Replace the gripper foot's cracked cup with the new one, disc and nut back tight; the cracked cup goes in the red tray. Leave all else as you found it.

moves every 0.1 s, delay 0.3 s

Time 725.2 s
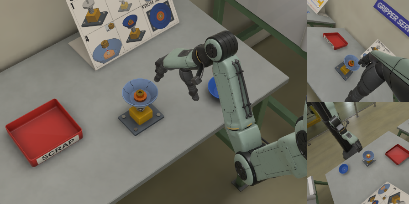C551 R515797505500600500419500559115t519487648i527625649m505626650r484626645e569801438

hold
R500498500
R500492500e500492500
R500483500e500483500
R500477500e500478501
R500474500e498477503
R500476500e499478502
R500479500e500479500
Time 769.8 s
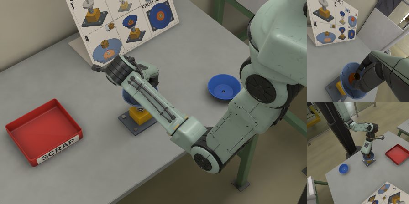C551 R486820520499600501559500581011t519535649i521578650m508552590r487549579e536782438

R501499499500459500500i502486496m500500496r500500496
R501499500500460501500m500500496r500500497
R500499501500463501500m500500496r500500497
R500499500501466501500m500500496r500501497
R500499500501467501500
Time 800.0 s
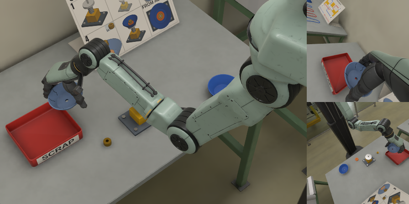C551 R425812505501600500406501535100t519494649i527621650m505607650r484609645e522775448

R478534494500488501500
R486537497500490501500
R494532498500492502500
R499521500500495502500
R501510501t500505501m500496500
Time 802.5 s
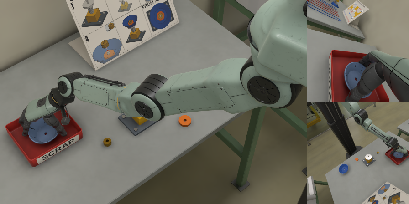C551 R405851501500600500400500506107t519490648i527623650m505609651r484612645e499755460

Rt500499500i500503499
R500499500t501503502i500499502
R500498500t500504502
R500493500i500496502
R500487500i500497502
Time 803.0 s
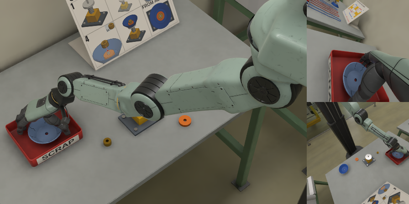C551 R405850501500600500400500506115t519478643i527636643m505631647r484632643e499755460

R501478499
R501471499
R500465500500501500500t500497498i500502498m500503498r500503498
R500459500499503500500
R502455501499505500500
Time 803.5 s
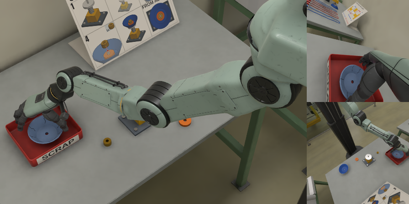C551 R405843501500600500400500506115t519482644i527631646m505631647r484632643e502760458

R509455503500506499500m500501500
R519459505500506499500
R533474509499506499500
R545488513499507499500
R550497515500506499500
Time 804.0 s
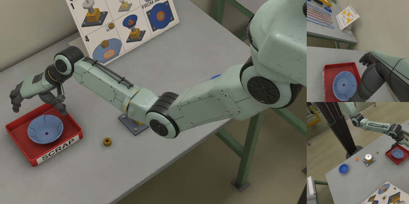C551 R408819501500600501401500514115t519479642i527633644m505634645r484635641e508766453

R550500515500506499500
R550501515499506499500
R551501515499506499500
R551501515500506499500
R550501515500505499500
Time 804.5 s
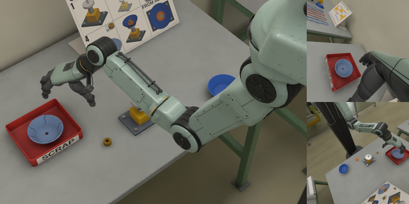C551 R433814507499600501404499526115t519479642i527634644m505634645r484635641e524776449

R550501515499505499500
R551501516499506499500
R550501516500506499500
R550501517500506499500
R550501517500506499500
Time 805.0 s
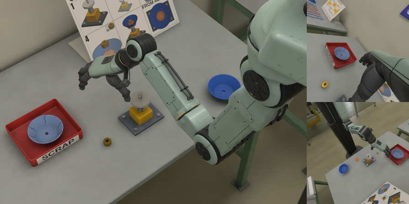C551 R461814514499600500407499537115t519479642i527634644m505634645r484635641e540782443

R550501518500506499500
R550501519500506499500
R550501519500506499500
R549501520500506499500
R548501520499506499500
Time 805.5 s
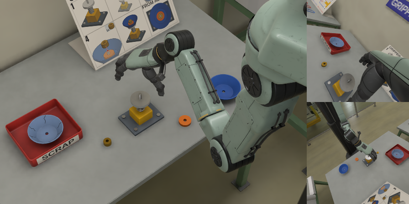C551 R489814522499600500412499547115t519479642i527634644m505634645r484635641e550784438

R549501521500506499500
R549501521500505499500
R549501521500506498500
R548500522500506499500
R548500522500506499500
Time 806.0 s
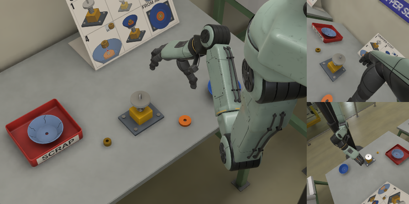C551 R517814532499600500418499557115t519479642i527634644m505634645r484635641e556785438

R548502521500506499500
R547507521500507499500
R545514520500507499500
R539525517500507499500
R531535513500508499500
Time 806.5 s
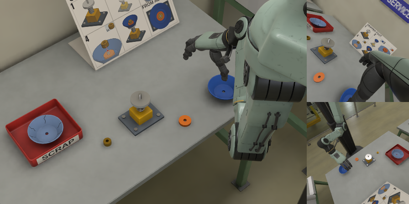C551 R544815542499600500425499566115t519479642i527634644m505634645r484635641e561783444

R519540509501507499500
R510538505501506499500
R504528501501504499500
R500517500501502499500
R499508499
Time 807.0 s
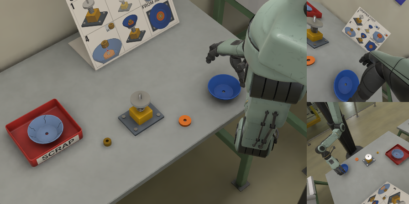C551 R561832549499600499434500575115t519479642i527634644m505634645r484635641e566782447

R499503499
hold
hold
R500501500
R500506500
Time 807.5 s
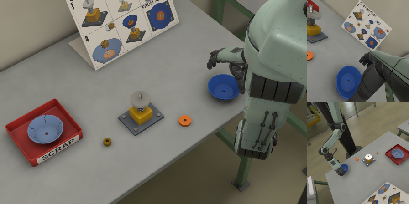C551 R562838549500600500436500577115t519479642i527634644m505634645r484635641e566783445

R500511500
R499518501
R499522501t500501501m500498501r500498501
R500520500t500504503i500496503m500494503r500494503
R500514499t500508505i500493505m500491505r500491505
R500507499t500510505i500490506m500490504r500490504
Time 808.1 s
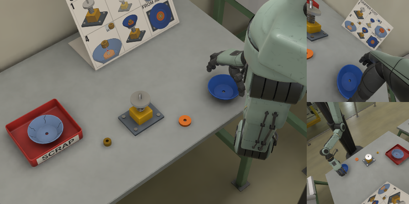C551 R562843550500600500436500577115t519479642i527634644m505634645r484635641e566783446

Rt500511504i500489504m500489502r500489502
Rt500503501i500489502m500489500r500489500
Rt500501500i501500500m500489500r500489500
Rt501506502i500499500m500503500r500499500
Rt501513504m500505500
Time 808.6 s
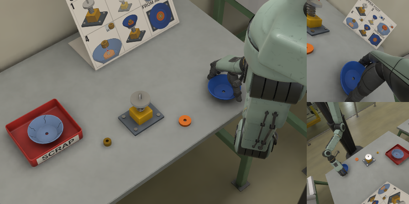C551 R562850549500600500436500577115t519486647i527626649m505622650r484622646e566782446

R500499500i500499500
R500495500t500510503
R499488501
R499475501
R500464500
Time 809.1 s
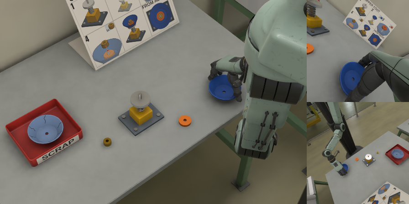C551 R562849549500600500436500577115t519486647i527623650m505620650r484617646e566783446

R500456500
R499451500
R494450498499499500500
R486453494
R474462489499499500500
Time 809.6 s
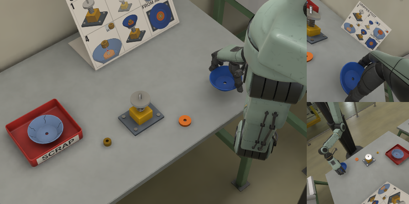C551 R561834549500600500436500577113t519488648i527622650m505620650r484617646e566783445

R464473484
R457485481500499500500
R454494480
R453499479499499501500
R454500480
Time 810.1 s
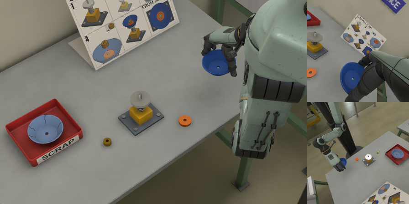C551 R551812545501600500436500576112t519489648i527621650m505620650r484617646e563783445

R454500480t501507502i500499500m500499500
R453499479500499501500
R453500479
R453500480
R454500479500499501500
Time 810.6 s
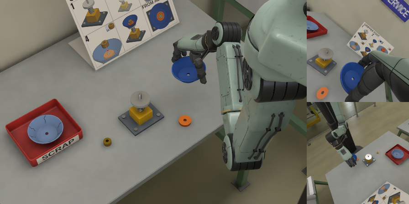C551 R524810535501600500435501576111t519490648i527620651m505620650r484617646e557785437

R455499480
R458500481
R464502484
R477505490
R490508496
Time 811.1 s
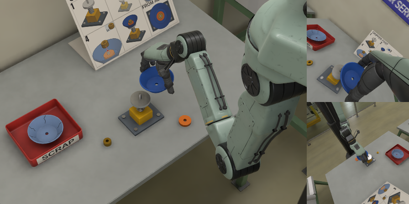C551 R498810525501600500434501575110t520490648i527619651m505619650r484617646e553785432

R498506499
R501502500
hold
R500500500
Rt499506501r500499500
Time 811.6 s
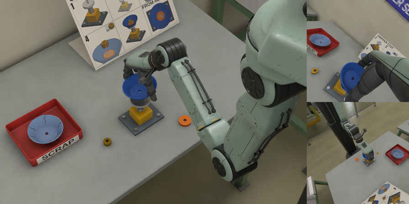C551 R487813520500600500434500575109t520491649i527619651m505619650r484617646e551785432

hold
hold
hold
R500501499
R500503499
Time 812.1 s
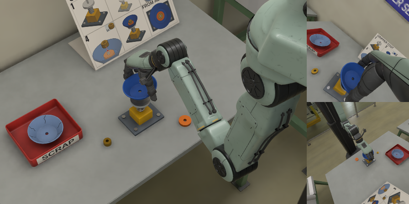C551 R487813520500600500434500575108t519492649i527619651m505619650r484617645e552785432

R500505501
R500506503
R500507502
R500507500
R500505500
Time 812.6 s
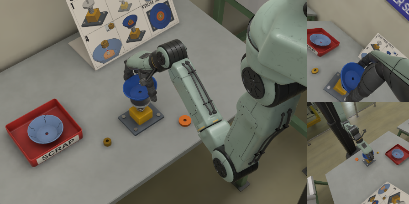C551 R487815520500600500434500575108t519492649i527619651m505619650r484617645e552785431

R500501500
hold
hold
R500505500t501505501
R500510500t501503501
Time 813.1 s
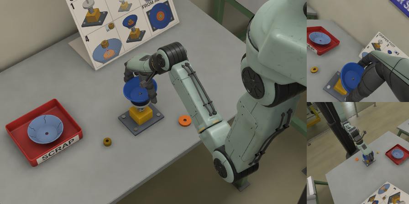C551 R487818521500600500434500575107t519492649i527619651m505619650r484617645e552786431

R500512499t500501500i500501500
R500510500t499500500
R500506500t499500500m500501500r500501500
Rt500499500i500501500m500502500r500502500
Rt500499500i500502500
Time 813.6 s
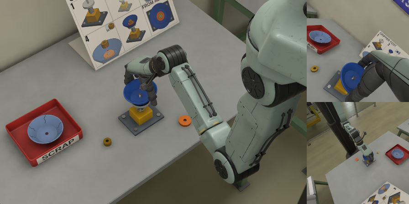C551 R487821521500600500434500575108t519491648i527618651m505619650r484617645e553786430

R500499500t500498500i500504499m500504500r500504500
R500496500t500493497i500509496m500508498r500509500
R500491500t501489495i500512494m500511496r500514496
R500485500t501490495i500512494m500510496r500512495
R500482500t500495497i500507496m500506497
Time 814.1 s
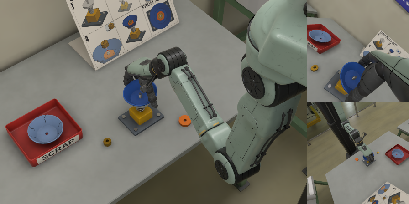C551 R487822521500600500434500575113t519489648i527621650m505622650r484619646e553786430

R500483500t500499499i500502499r500503498
R500486500
R500492500i500499501
hold
hold
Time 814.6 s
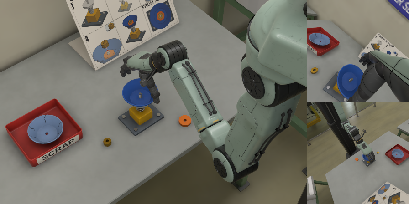C551 R487815521500600500434500575115t519478643i527635644m505634645r484634641e552785431

hold
Rt500501501i499499501m500492501r500498501
Rt500503502i496496502m500461497r500474503
Rt500507504i494493503m501434476r500437490
Rt500508504i494493503m502434452r502421454
Ri496495502m502461455r503447442
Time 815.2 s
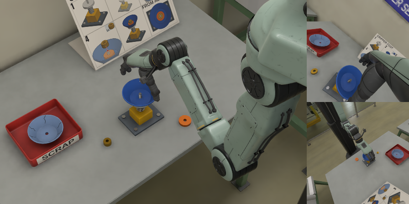C551 R487813521500600500434500575115t519479643i527633645m505629646r484633641e551785432

Rr502479458
Rm501497492r501497485
Rm501499493r500499492
R501500500t500502501i500498501
R506500499t500505501i500495501
